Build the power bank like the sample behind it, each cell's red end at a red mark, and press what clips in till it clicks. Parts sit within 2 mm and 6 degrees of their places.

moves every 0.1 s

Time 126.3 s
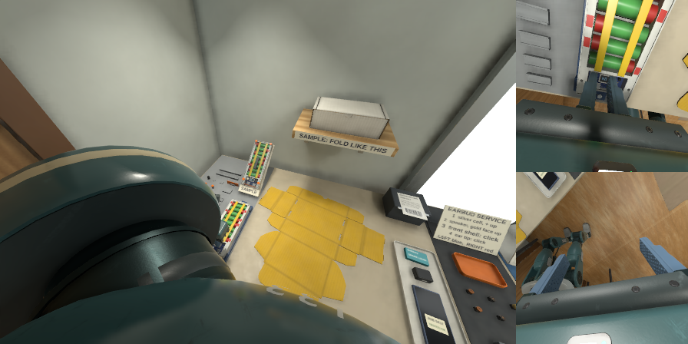C541 R614556202499600501568501426110e589518134 L462645323500600501594500465016e401583281 E547541

L500515499
hold
L499514499
L499506499
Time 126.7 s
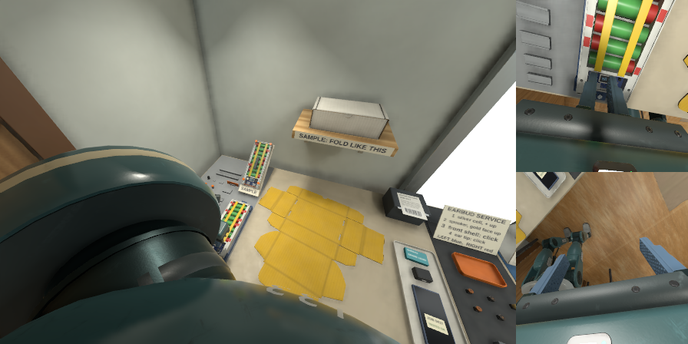C541 R614556202499600501568501427110e589518134 L462645323499600501594501465016e401583282 E547541

L499498500
L500496500
hold
hold
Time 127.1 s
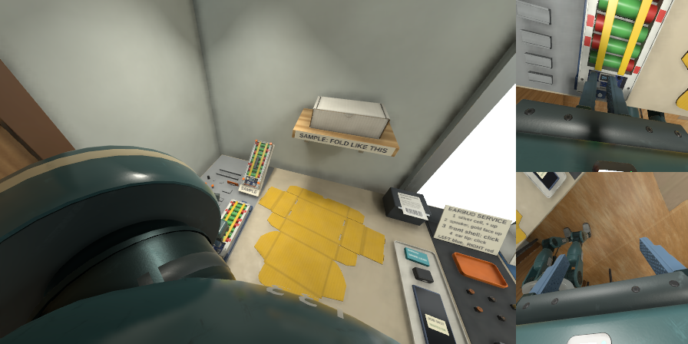C541 R614555202499600500568501427110e589518133 L462644323500600500594500465016e400582281 E547541

L500500500
L499499501
L498493507
L496488516500500500506
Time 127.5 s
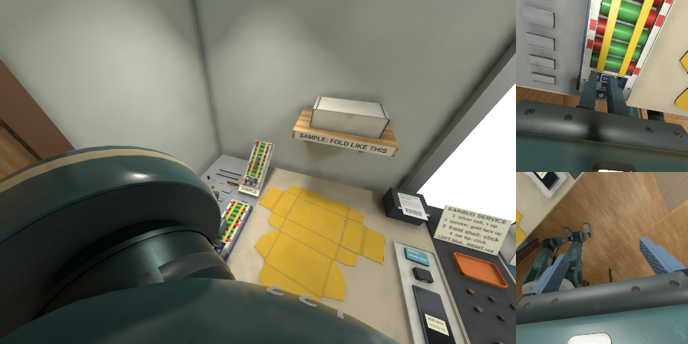C541 R614555202499600500568501426110e589518133 L462642325500600499594499465016e400582282 E547541

L491491532
L487496547
L485499554
L486500554
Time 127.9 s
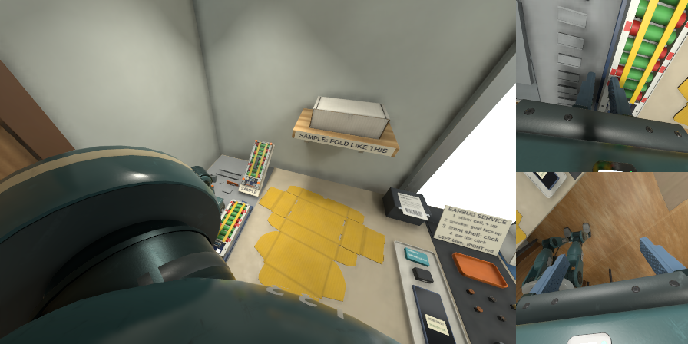C541 R614555202499600500568501427110e589518133 L456641343501600499594499465022e401581291 E547541

L485500554
L485499554501501500500
L485499554
L485500554
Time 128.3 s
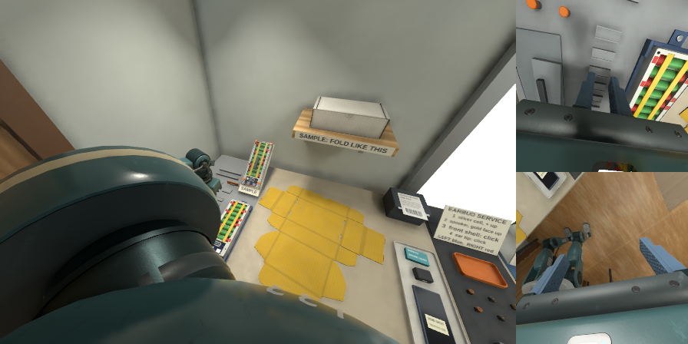C541 R614555202499600500568501427110e589518133 L450641366501600499594499465022e405579305 E547541

L485500553
L485500553e517492534
L485500554e521493534
L484500554e525493534
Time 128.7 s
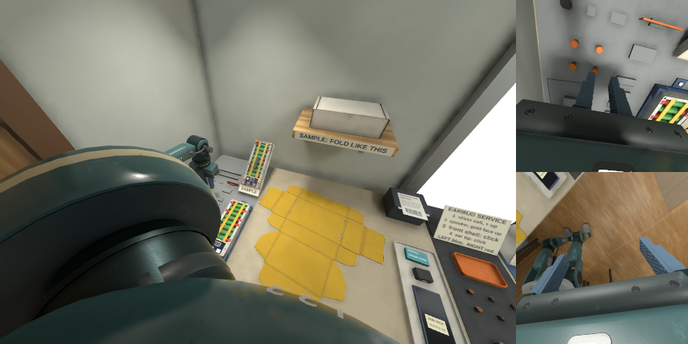C541 R614555202499600500568501426110e589518133 L444641389501600499593499464022e412575320 E547541

L485502548e526492532
L486505543e528492530
L487507538
L489511534
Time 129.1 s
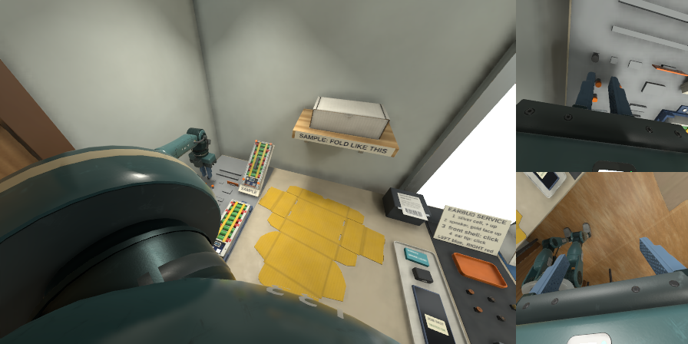C541 R614556202499600500568501426110e589518133 L438643406501600499593498464022e424573333 E547541

L493512525
L498508512
L500503503501500501500
hold
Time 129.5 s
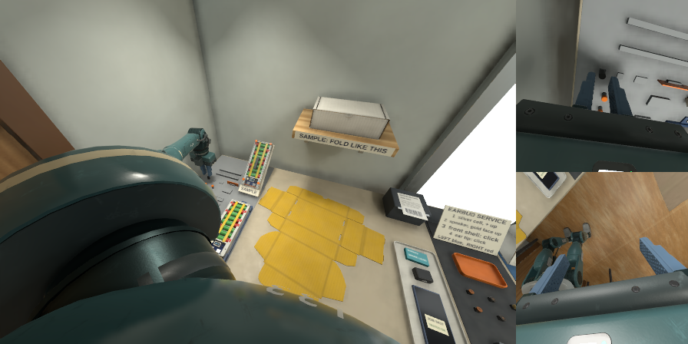C541 R614556202499600500568501427110e589518133 L437645411501600500593499464022e434573338 E547541

hold
hold
Le504506499
Le506509498
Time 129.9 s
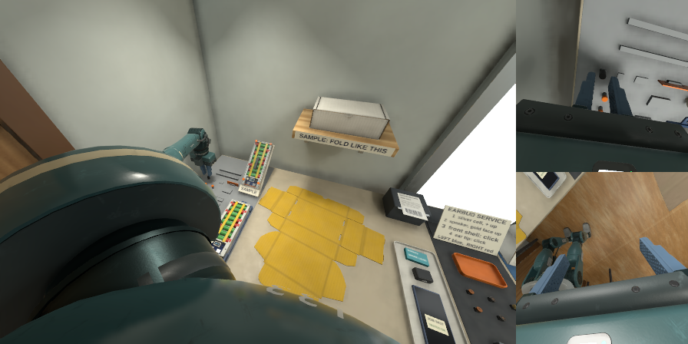C541 R614556202499600500568501426110e589518133 L437646411501600500593499464022e434574338 E547541

Le507510498
Le508509499
hold
Le505505500
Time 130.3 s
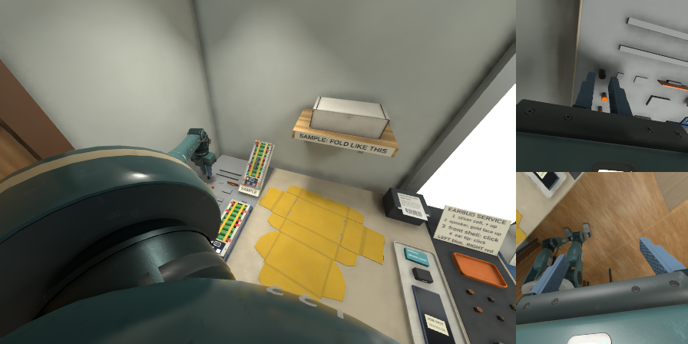C541 R614556202499600500568501426110e589518133 L437646411501600500593499464022e437577337 E547541

hold
hold
hold
L500504500
L501509500
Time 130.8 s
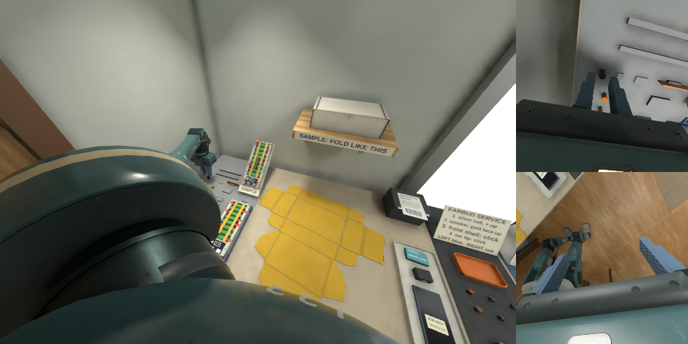C541 R614555202499600500568501427110e589518133 L437646411501600500593499464022e438578337 E547541

L501510500
L500508500
hold
hold
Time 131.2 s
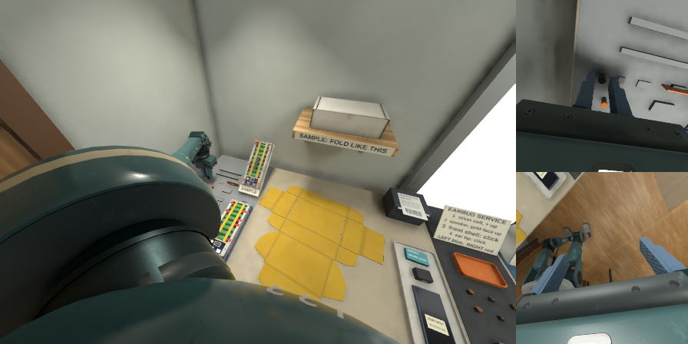C541 R614555202499600500568501426110e589518133 L437649411501600500593499464022e439578338 E547541

hold
L500500500500499500487
hold
hold
hold
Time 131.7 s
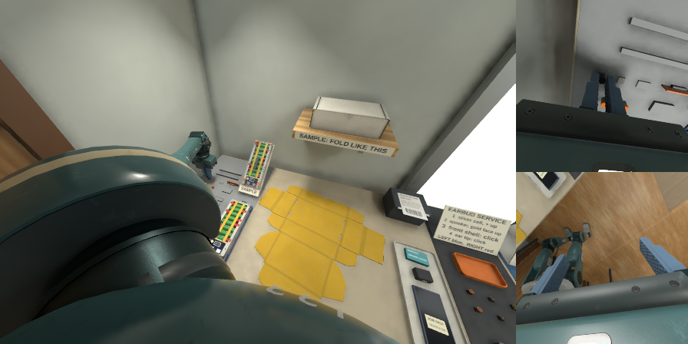C541 R614555202499600500568501426110e589518133 L437649411501600500594499465011e439578338 E547541

L501494497
L503484492
L507477483
L512478470e469514472
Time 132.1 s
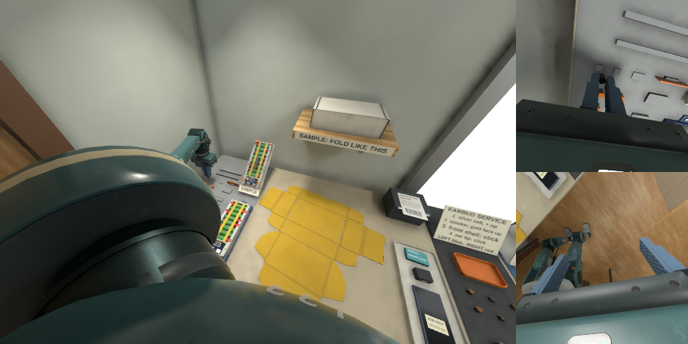C541 R614555202499600500568501426110e589518133 L439644408501600500594500465011e433580333 E547541

L515484459e470517466
L517492453499501500500e475519464
L518498451e481518464
L518501450499500500500e485518464
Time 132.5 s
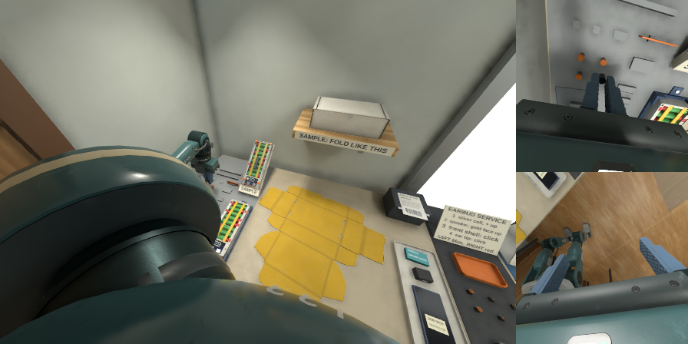C541 R614555202499600500568501426110e589518133 L445639389500600500593500464011e422588318 E547541

L518501450e483511465
L518502450e481505468
L518502450e484503470
L518502450e483498473
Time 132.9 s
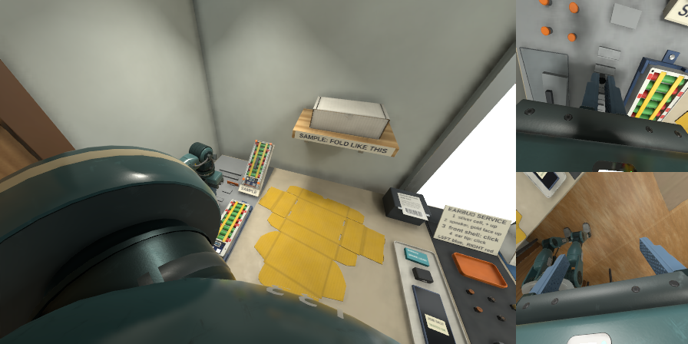C541 R614555202499600500568501426110e589518133 L452639368500600500593500465011e415591305 E547541

L519501450e485497474
L519502449
L518501450e490500475
L517501451e488494480
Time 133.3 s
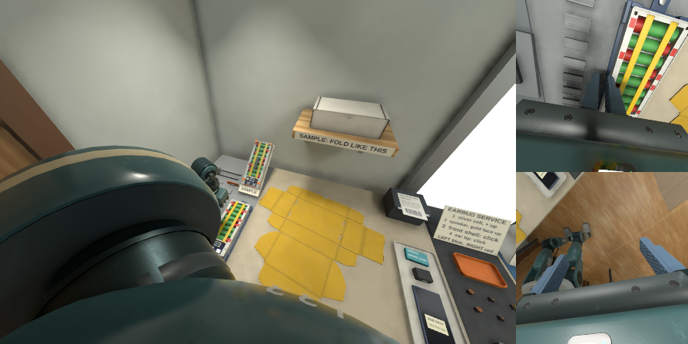C541 R614556202499600500568501427110e589518133 L460639348500600500594500465011e409590293 E547541

L517501451e490495480
L518501450
L517502455
L513504463499499500500
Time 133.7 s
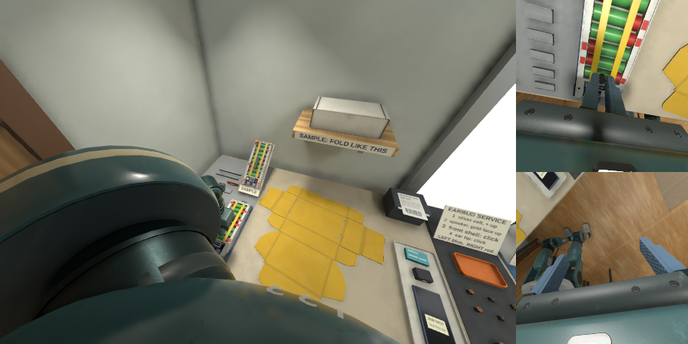C541 R614555202499600500568501427110e589518133 L467639328500600500594501465011e406590285 E547541

L509505474
L504503488
L501501497
hold
hold
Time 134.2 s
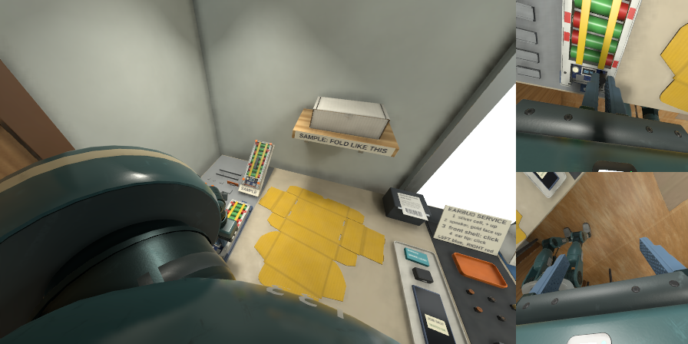C541 R614555202499600500568501426110e589518133 L470641321499600499594500466011e407590281 E547541

L499504500
L499507500
L499508499
L500507500
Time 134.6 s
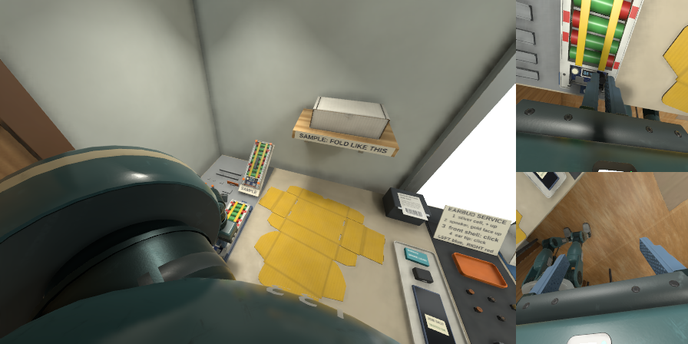C541 R614555202499600500568501426110e589518133 L469643320500600499594500466011e406590281 E547541

L500505500
L500503500
hold
L500501500
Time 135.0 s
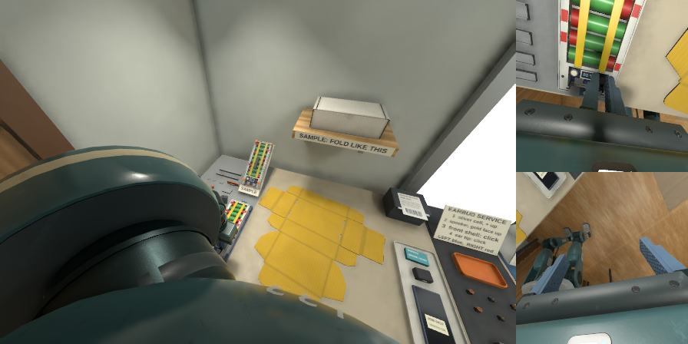C541 R614555202499600500568501426110e589518133 L469644320499600499594500466011e407590280 E547541

hold
hold
L500500501501501499500
hold
L500500500
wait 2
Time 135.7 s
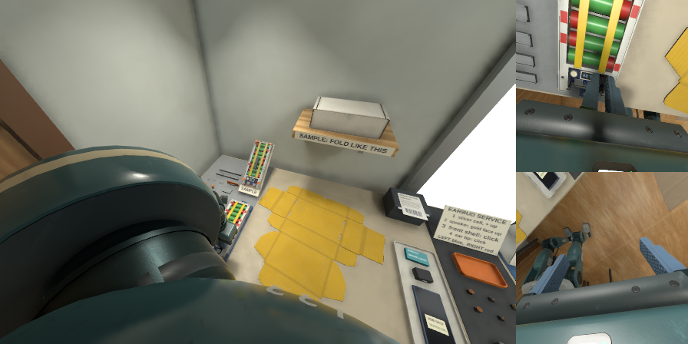C541 R614555202499600500568501427110e589518133 L469644321500600500594500465011e406590280 E547541

hold
hold
L500500500499500500500
hold
L500500500
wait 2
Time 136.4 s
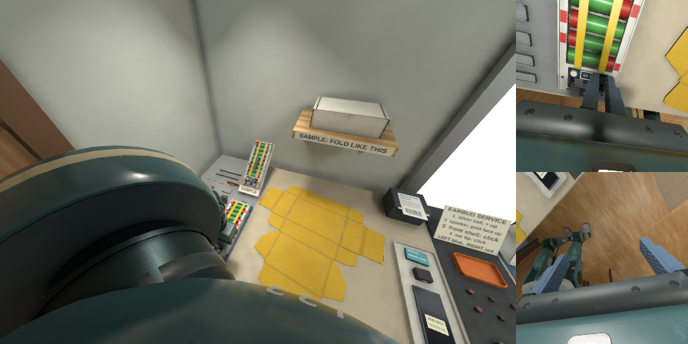C541 R614555202499600500568501427110e589518133 L469644320500600499594499465011e406590280 E547541

L500500500500500500505
hold
hold
hold
L500499500
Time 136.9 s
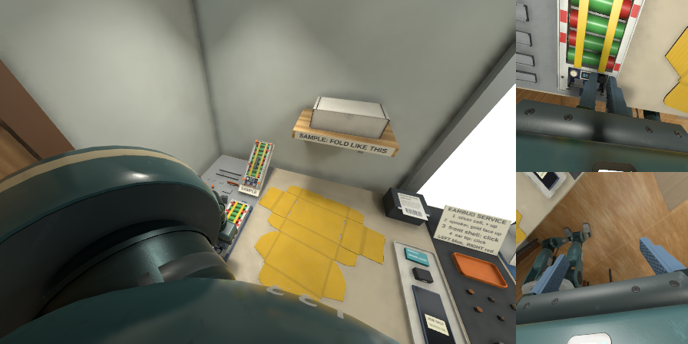C541 R614555202499600500568501427110e589518133 L469644320500600499594499465016e406590280 E547541

L500496500
L500495500
L500497500
hold
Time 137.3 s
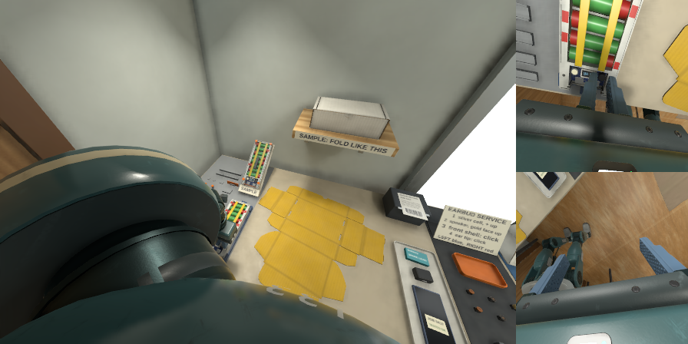C541 R614555202499600500568501426110e589518133 L469643321500600499594499465016e406590280 E547541

hold
L494501501
L489503503
L491510502
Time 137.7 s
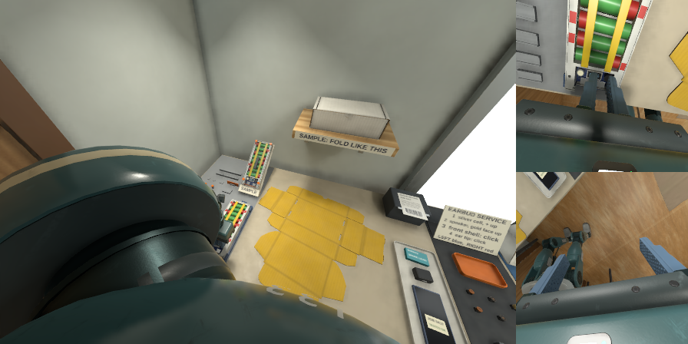C541 R614555202499600500568501426110e589518133 L466644321500600499594499465016e405589279 E547541

L496515500
L499514499
L499514499
L499515499499499501500
L499513499
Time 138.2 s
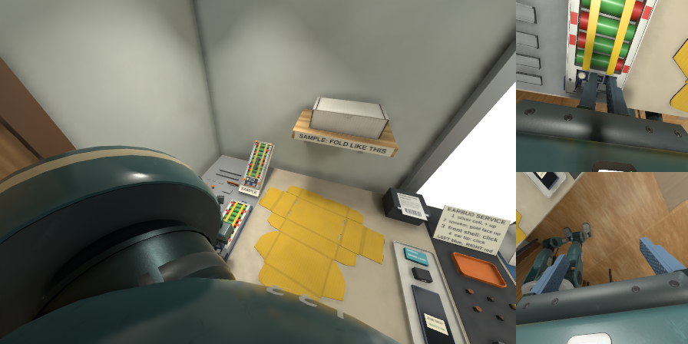C541 R614556202499600501568501426110e589518134 L466646322501600500594499465015e405588279 E547541

L499505499
L499498499
L499496499
hold
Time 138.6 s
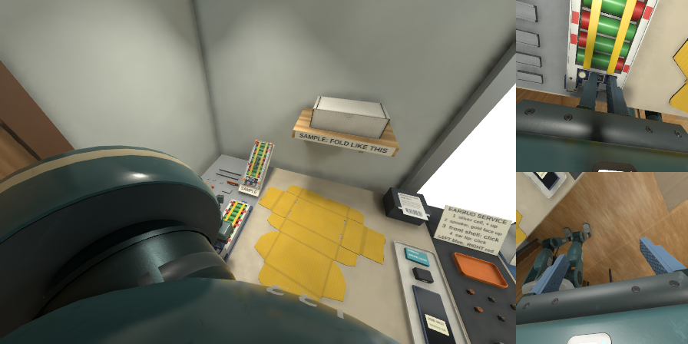C541 R614555202499600500568501427110e589518133 L466644321500600499594499465016e405588278 E547541

hold
hold
L501493508500505500500
L501487518500511500497
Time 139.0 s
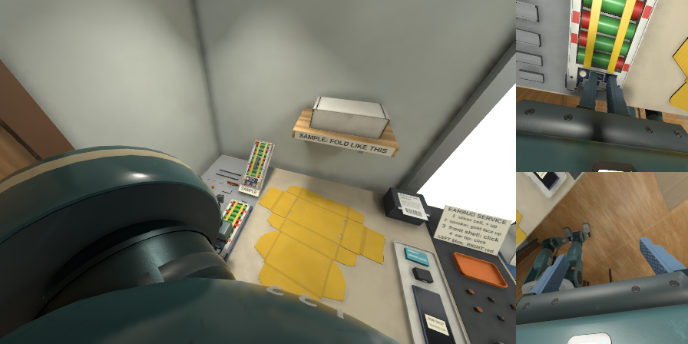C541 R614555202499600500568501426110e589518133 L466643322500600499593500463016e404588280 E547541

L502489534500520500500
L502496547500527501500
L502499555500530501500e506489549
L502500555500531500500
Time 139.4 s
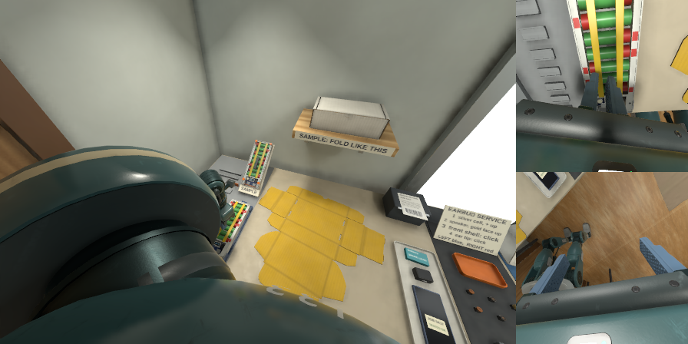C541 R614555202499600500568501426110e589518133 L467641340499600499575500433013e405584298 E547541

L502500554500531500500
L502500555501531500500
L503500555501531499500
L503499555500531499500
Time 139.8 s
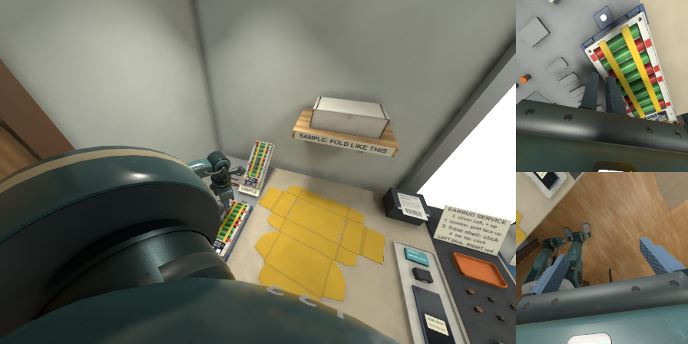C541 R614556202499600500568501427110e589518133 L468641363500600499538499407013e410576317 E547541

L502499554500531500500e522491533
L501499555501531500500e526498528
L501502555501531500500e531504525
L501506553501531500500
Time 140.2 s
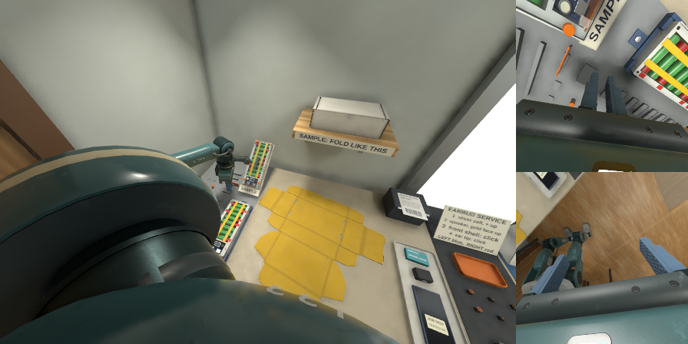C541 R614555202499600500568501426110e589518133 L469641386500600499494499400013e421574329 E547541

L502511543500526500500
L502512533500521500500
L501509517501512500500
L501504506501505500500
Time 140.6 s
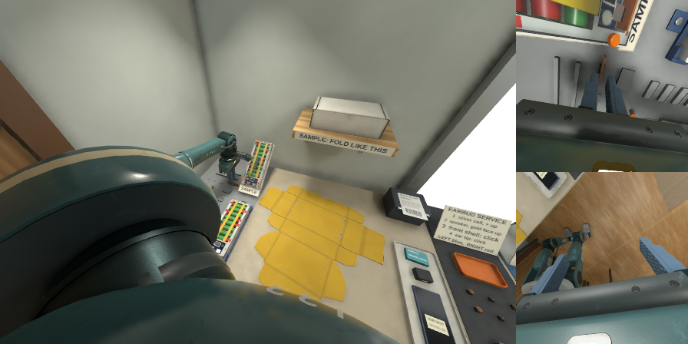C541 R614555202499600500568501427110e589518133 L469645400500600499465499406013e433577336 E547541

hold
hold
hold
hold
Le502505498
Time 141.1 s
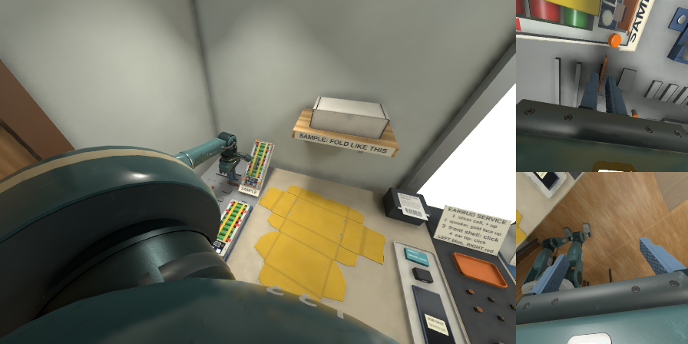C541 R614555202499600500568501427110e589518133 L469645400500600500464500407013e433577336 E547541

Le506512495
Le508516493
Le510517493
L500500501e512517493
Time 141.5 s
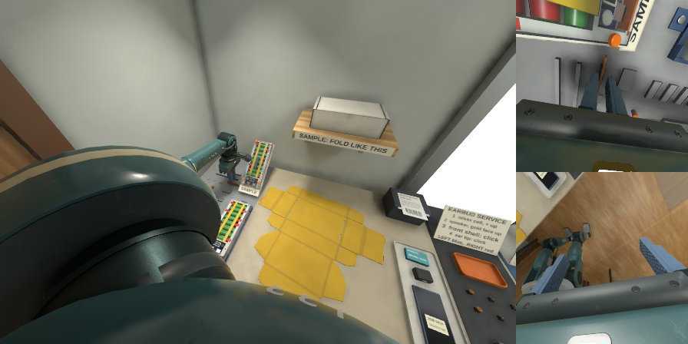C541 R614555202499600500568501427110e589518133 L469645400500600499464500407013e436583333 E547541

Le514516493
Le511512495
hold
hold
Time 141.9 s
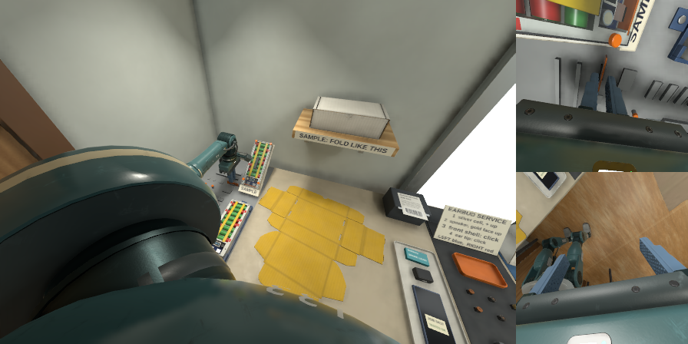C541 R614555202499600500568501427110e589518133 L469645400500600499464499407013e441588331 E547541

hold
L500501500
L500506500
L499511499499499500500
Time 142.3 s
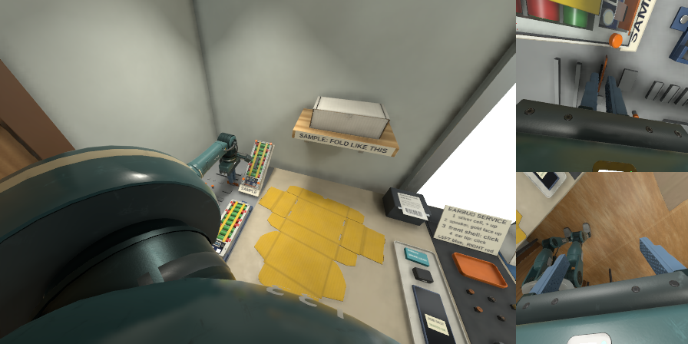C541 R614555202499600500568501426110e589518133 L469647400500600499464499407013e441588331 E547541

L500512499
L500509500
L500505500
hold
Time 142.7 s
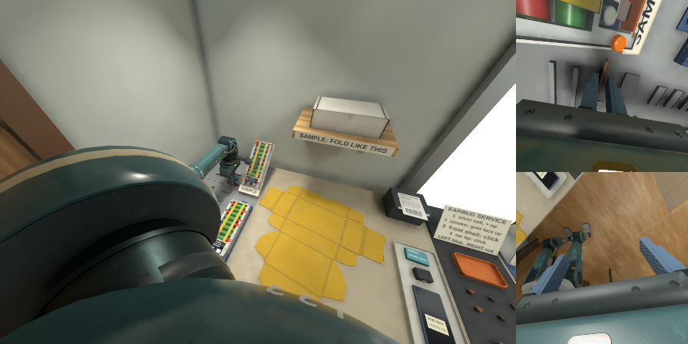C541 R614555202499600500568501426110e589518133 L469650400500600499465499406013e442588331 E547541

L500501500
L500501500500500500487
L500500500
hold
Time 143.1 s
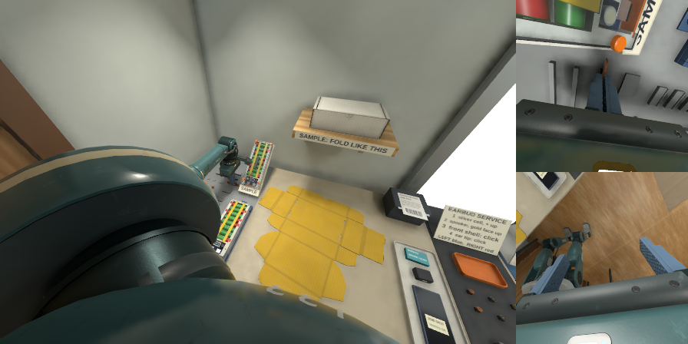C541 R614555202499600500568501426110e589518133 L469650400500600498465499407002e442588331 E547541

hold
hold
hold
L500497500
L500492500
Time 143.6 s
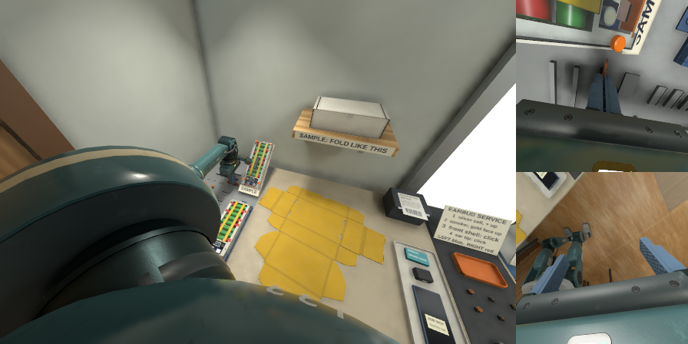C541 R614555202499600500568501427110e589518133 L469649400500600499465499407001e442588331 E547541

L499484492
L498476478e479503486
L498475464e471507477
L497482453e463503473
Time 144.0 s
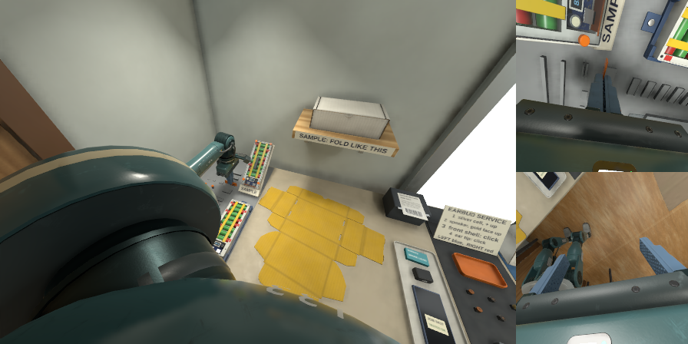C541 R614555202499600500568501427110e589518133 L468640390500600499465499406001e434589326 E547541

L496491447e460499471
L496497444e465501467
L496501443e472506463
L495502443e472501464
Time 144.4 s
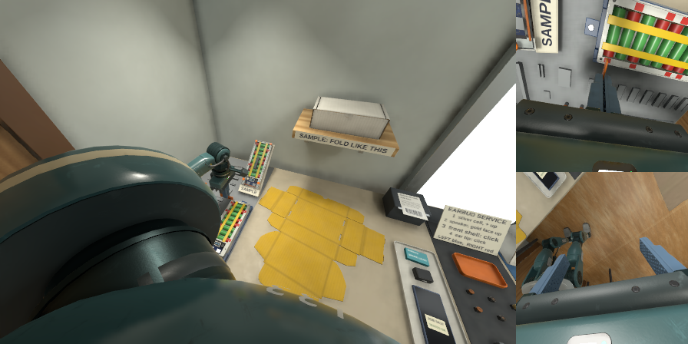C541 R614555202499600500568501427110e589518133 L466638367500600499465499406001e419590313 E547541

L495501443e471494466
L496501443
L496501443
L495501444
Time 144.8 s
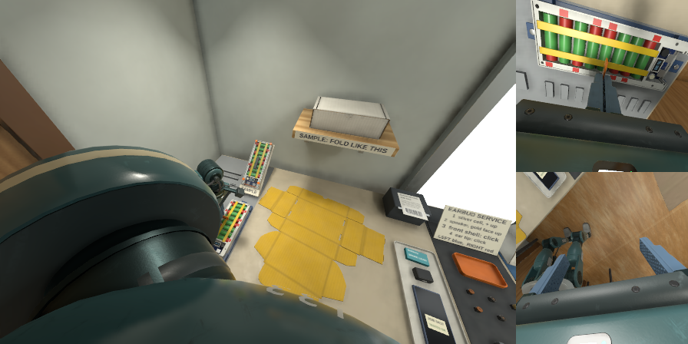C541 R614555202499600500568501426110e589518133 L464638343500600499465499406001e409589297 E547541

L495501444
L495501444e488495454
L496503449
L497505458
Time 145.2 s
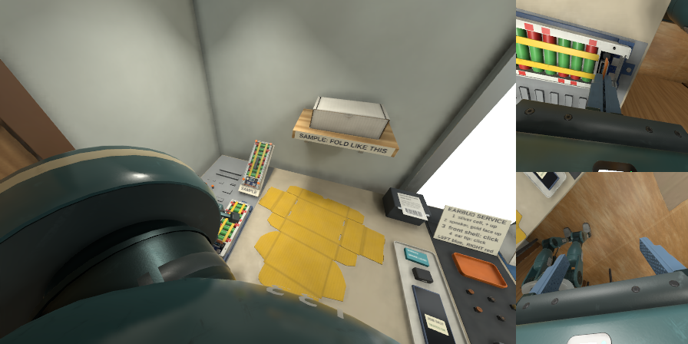C541 R614556202499600500568501426110e589518133 L462639321500600499465499406001e403586278 E547541

L498505472
L499502487
hold
hold
hold
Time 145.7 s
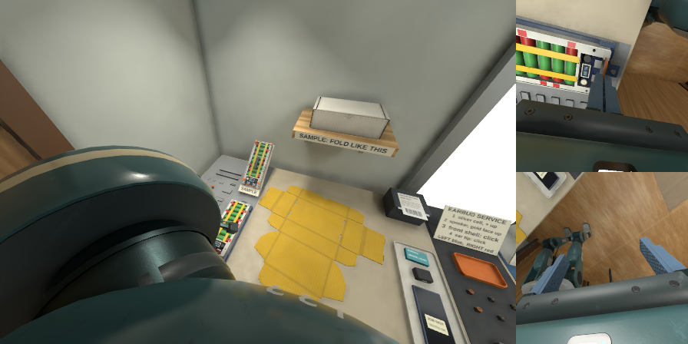C541 R614556202499600500568501427110e589518133 L462640316500600499465499406001e402584272 E547541

L499502501
L499504501
L499506500
L500506500
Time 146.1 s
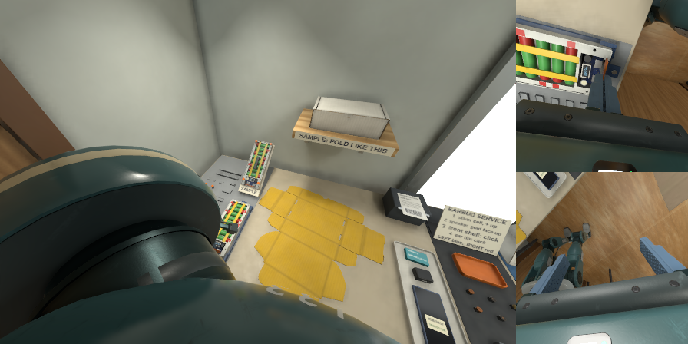C541 R614556202499600500568501427110e589518133 L462641316500600499465499406001e402584272 E547541

L500505500
L500505500
hold
hold
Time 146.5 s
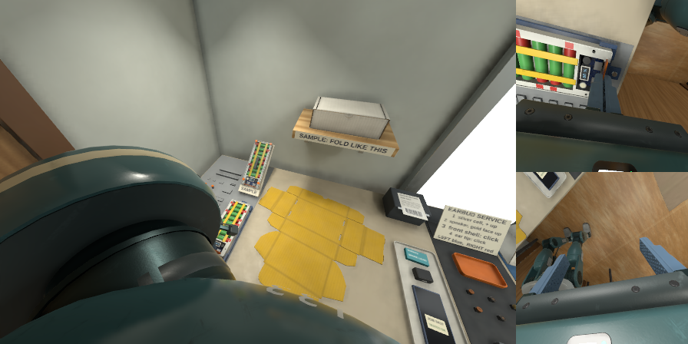C541 R614556202499600500568501427110e589518133 L462643316500600499465499406001e402585272 E547541

hold
L500502500
L500505500500500500512
hold
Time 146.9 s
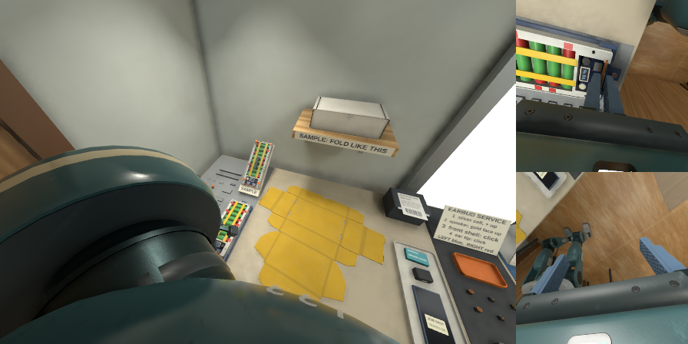C541 R614556202499600500568501427110e589518133 L462644316500600499465499406012e402585272 E547541

hold
hold
L500499501500499500500
L496492504500494500500
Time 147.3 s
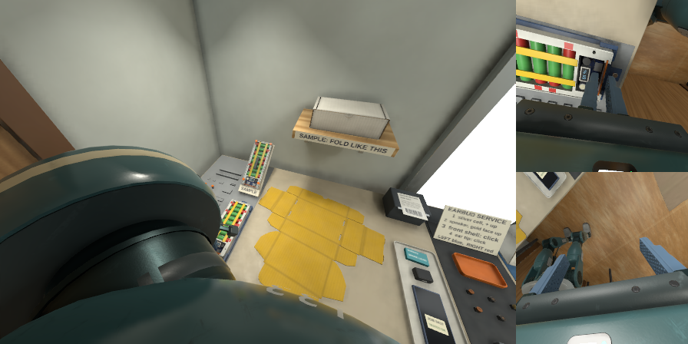C541 R614556202499600500568501426110e589518133 L461644316500600499467499406013e402585272 E547541

L490486510501487500510
L480489520501477500500e505506490
L471496528500468500500e509511489
L467499532500463500500e511513494
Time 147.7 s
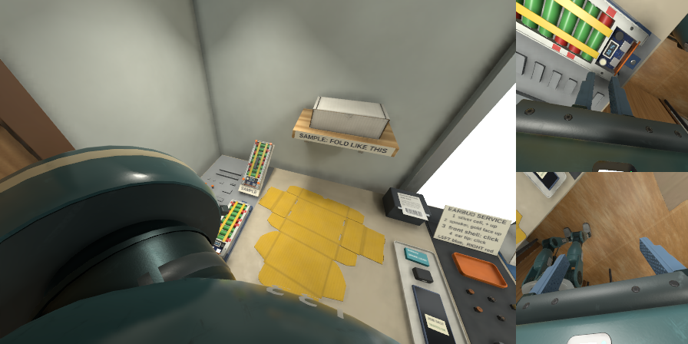C541 R614555202499600500568501427110e589518133 L454640324500600499496499400023e404587269 E547541

L466500533500463500500e511513500
L466500533500463500500e512514505
L466500534500462500500e510512510
L466500533501462500500e502503516
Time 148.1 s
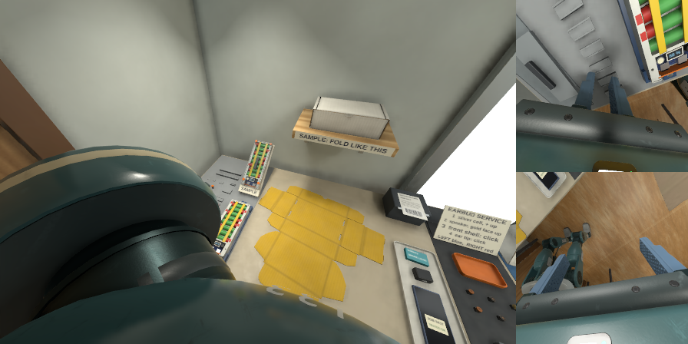C541 R614556202499600500568501426110e589518133 L438640339501600499555499417023e409593270 E547541

L466500534501462501500e500501519
L466501534500463501500e499499522
L467504532500464500500e499498522
L472508527501469500500e501501518
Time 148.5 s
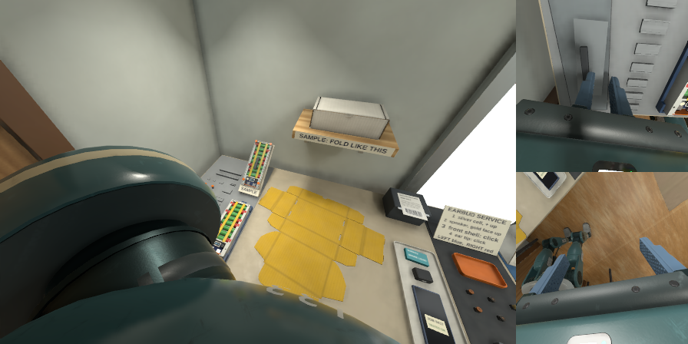C541 R614556202499600500568501427110e589518133 L424642352501600499590499456023e408592279 E547541

L479510520501476501500
L489506511501486501500
hold
L500500500
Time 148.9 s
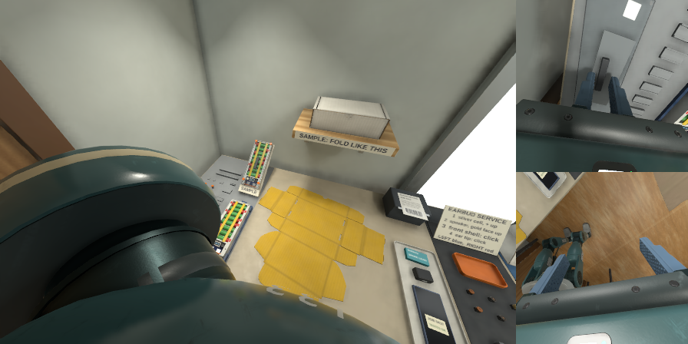C541 R614555202499600500568501427110e589518133 L420644357500600500596500473023e410593283 E547541

hold
L500502500
L500506500499500500500
L500511499499501500500
